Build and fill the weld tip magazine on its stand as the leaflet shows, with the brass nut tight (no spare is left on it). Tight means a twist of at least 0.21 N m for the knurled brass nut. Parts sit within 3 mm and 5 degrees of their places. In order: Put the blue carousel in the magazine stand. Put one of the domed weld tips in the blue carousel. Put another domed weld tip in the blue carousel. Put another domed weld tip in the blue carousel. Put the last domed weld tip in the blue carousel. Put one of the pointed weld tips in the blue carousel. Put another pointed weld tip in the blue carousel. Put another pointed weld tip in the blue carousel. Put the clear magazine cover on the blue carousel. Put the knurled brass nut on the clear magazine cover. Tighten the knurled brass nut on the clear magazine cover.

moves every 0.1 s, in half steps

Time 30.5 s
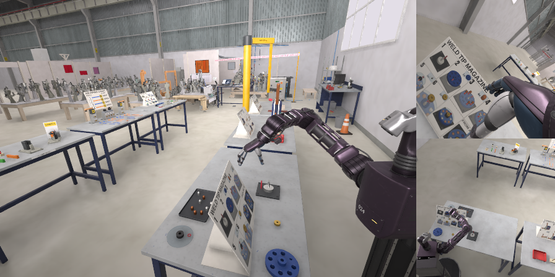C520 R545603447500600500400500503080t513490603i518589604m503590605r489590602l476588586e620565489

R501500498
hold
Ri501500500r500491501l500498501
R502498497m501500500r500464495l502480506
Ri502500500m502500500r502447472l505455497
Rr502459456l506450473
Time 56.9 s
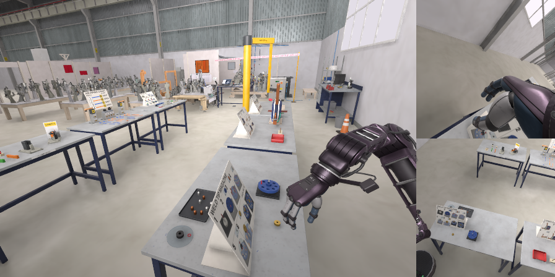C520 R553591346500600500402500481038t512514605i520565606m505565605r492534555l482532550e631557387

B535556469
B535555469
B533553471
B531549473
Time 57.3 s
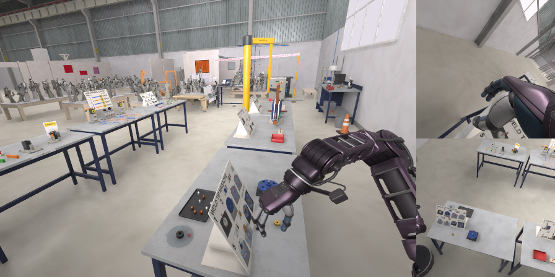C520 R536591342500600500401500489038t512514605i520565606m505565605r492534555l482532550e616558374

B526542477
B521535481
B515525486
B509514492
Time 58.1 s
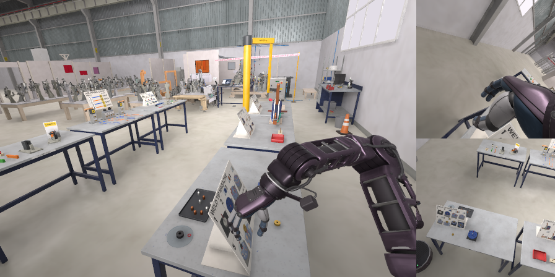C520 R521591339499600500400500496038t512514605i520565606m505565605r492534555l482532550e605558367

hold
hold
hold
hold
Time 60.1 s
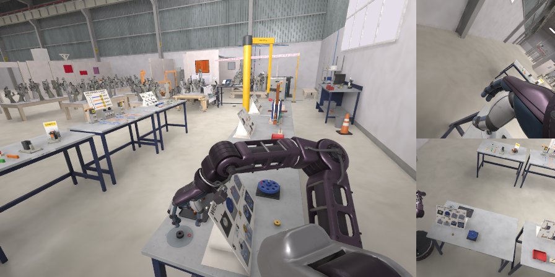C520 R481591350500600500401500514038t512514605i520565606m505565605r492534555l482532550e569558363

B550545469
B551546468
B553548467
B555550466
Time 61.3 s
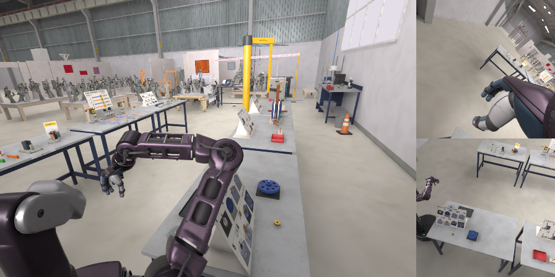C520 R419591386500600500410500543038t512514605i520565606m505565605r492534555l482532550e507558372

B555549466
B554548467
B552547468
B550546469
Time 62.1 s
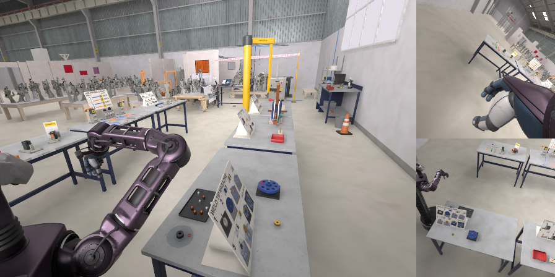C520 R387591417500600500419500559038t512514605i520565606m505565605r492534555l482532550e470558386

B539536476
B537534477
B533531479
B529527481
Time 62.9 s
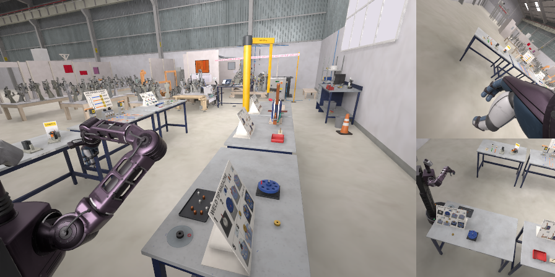C520 R371591438500600500426500567038t512514605i520565606m505565605r492534555l482532550e450558398

B512512492
B509508494
B505505497
B503502498
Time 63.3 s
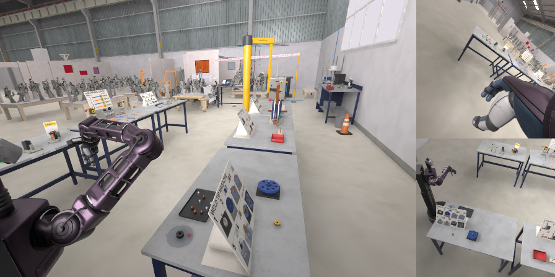C520 R368591442500600500427500569038t512514605i520565606m505565605r492534555l482532550e447558401

B508504495
B519509490
B531515484
B541519479
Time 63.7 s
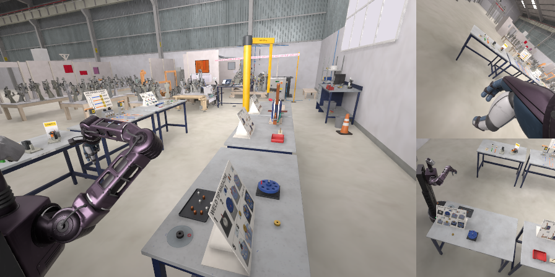C520 R368591447500600501429499571038t512514605i520565606m505565605r492534555l482532550e444557405

B549523474
B555525471
B559527468
B560528468
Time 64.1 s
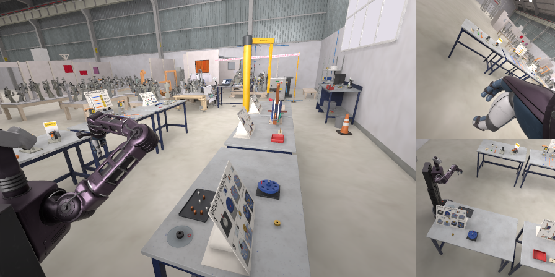C520 R365591466500600500434500576038t512514605i520565606m505565605r492534555l482532550e438558420

B558527469
B555525471
B550523473
B541519478
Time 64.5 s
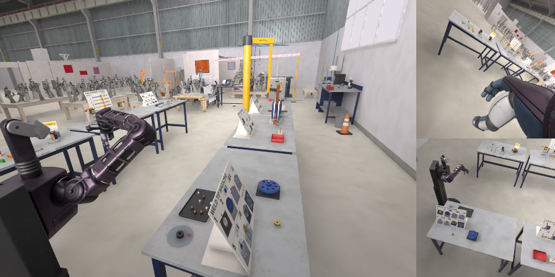C520 R363591491500600500442500582038t512514605i520565606m505565605r492534555l482532550e432558435

B531515483
B520509489
B510504495
B504502497
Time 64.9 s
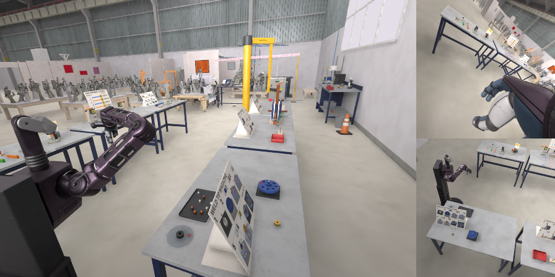C520 R363591500500600500445500584038t512514605i520565606m505565605r492534555l482532550e431558441

B506502495
B512504491
B519506487
B524508483
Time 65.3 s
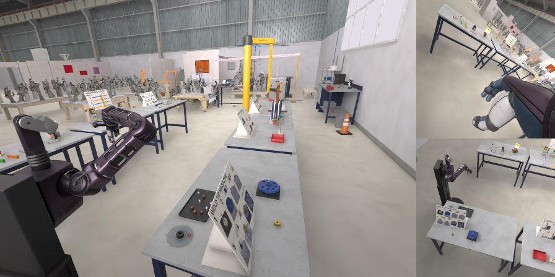C520 R365591502500600501447499585038t512514605i520565606m505565605r492534555l482532550e430558444

B530510479
B535511474
B540512471
B544514467
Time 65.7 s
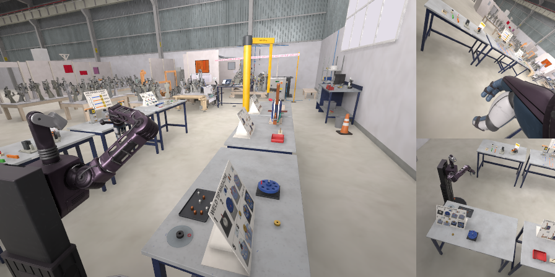C520 R370591515500600501454500589038t512514605i520565606m505565605r492534555l482532550e431558452

B549515464
B553516462
B558517459
B560518456
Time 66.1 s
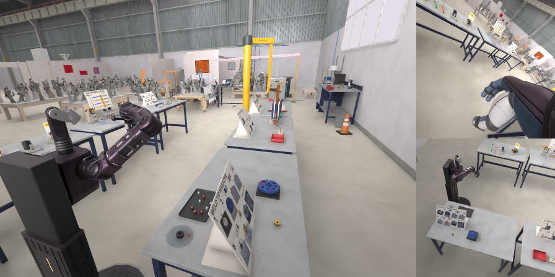C520 R380591534500600500464500593038t512514605i520565606m505565605r492534555l482532550e433558463

B563519454
B566519452
B569520450
B571520449
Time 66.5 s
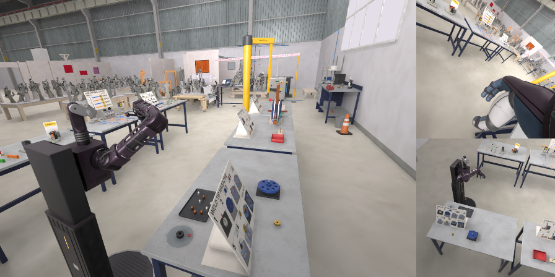C520 R394591554500600501477500597038t512514605i520565606m505565605r492534555l482532550e437558477

B572521448
B572521447
B573521446
B573521447
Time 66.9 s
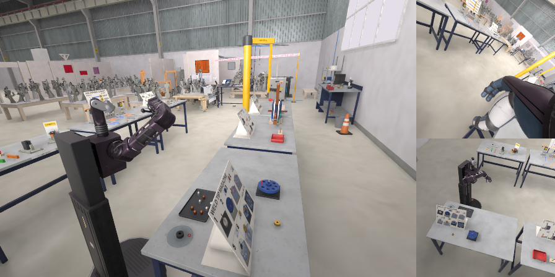C520 R414591575500600500493500600038t512514605i520565606m505565605r492534555l482532550e444558491

B573521448
B572521449
B571520449
B569520450
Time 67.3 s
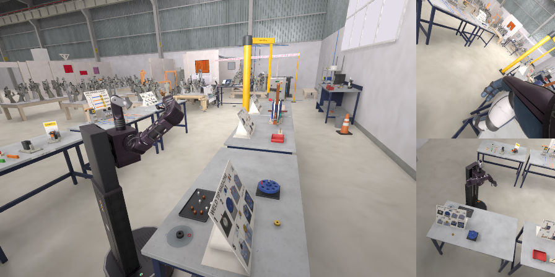C520 R436591592500600500508500600038t512514605i520565606m505565605r492534555l482532550e454558505

B565519452
B563519454
B560518457
B557517459
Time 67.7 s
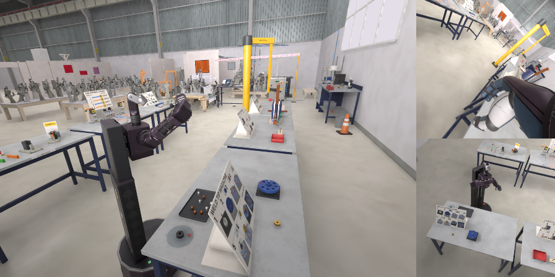C520 R458591604500600500522500598038t512514605i520565606m505565605r492534555l482532550e463558515

B554516461
B549514464
B545513467
B539512471
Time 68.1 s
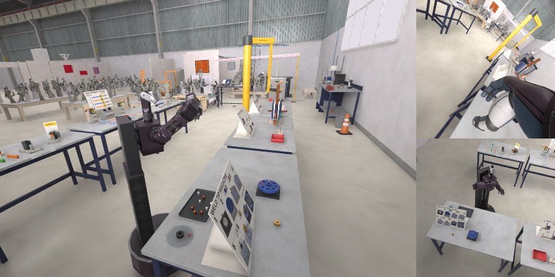C520 R476591611500600500532500595038t512514605i520565606m505565605r492534555l482532550e472558522

B534511475
B529510479
B524508483
B518506487
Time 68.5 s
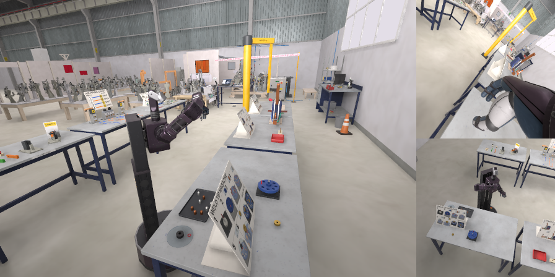C520 R488591614500600500538500592038t512514605i520565606m505565605r492534555l482532550e477558526

B513504490
B507502494
hold
hold
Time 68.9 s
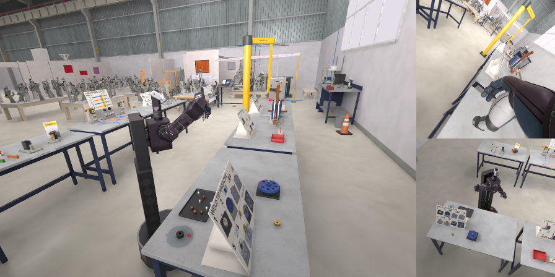C520 R491591615500600500540500592038t512514605i520565606m505565605r492534555l482532550e479558527

B501500500
B506502503
B517504508
B531508514
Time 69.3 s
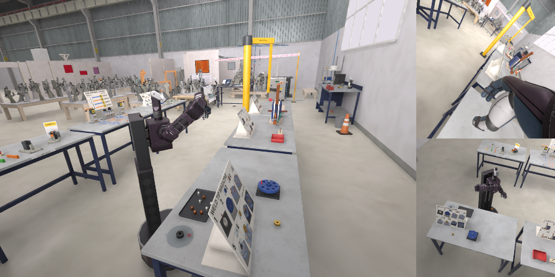C520 R492591617501600501539499592038t512514605i520565606m505565605r492534555l482532550e482558530

B543511519
B552514524
B558515527
B561516529
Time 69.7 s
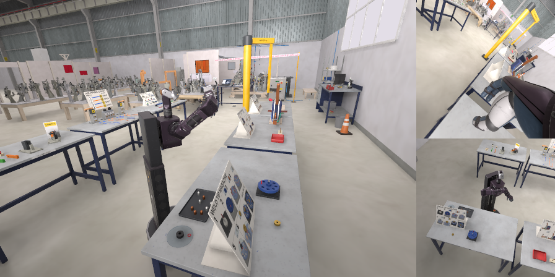C520 R507591638500600500533500594038t512514605i520565606m505565605r492534555l482532550e502558549

B560516528
B555515526
B548512523
B539510519
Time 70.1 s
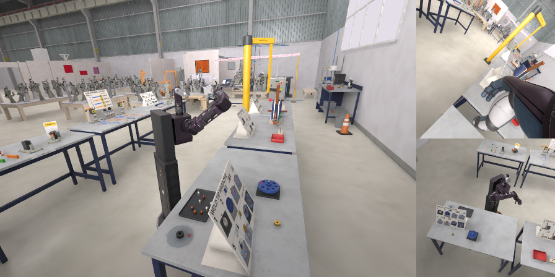C520 R522592660500600500526500597038t512514605i520565606m505565605r492534555l482532550e524558573

B527507513
B514503506
hold
hold
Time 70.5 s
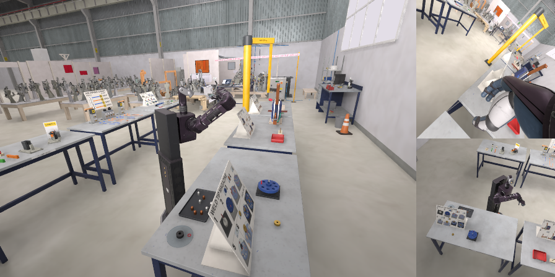C520 R527591670500600500523500597038t512514605i520565606m505565605r492534555l482532550e531558581

hold
hold
hold
hold
